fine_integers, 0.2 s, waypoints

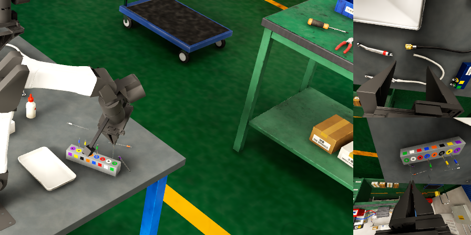R 426 -375 116, 46 22 -86, -46 89 -1, 3. L 397 295 109, -4 -3 -100, 0 100 -3, 75. Camera -412 -1332 1148, 61 54 -58, 73 -67 14
42594,-37470,11604,-6262,25400,1519,275,39685,29451,10856,-65,-31000,420,7500

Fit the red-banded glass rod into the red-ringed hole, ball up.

41561,-35847,11565,-6300,25390,1575,0,39686,29448,10856,-66,-31000,420,7500
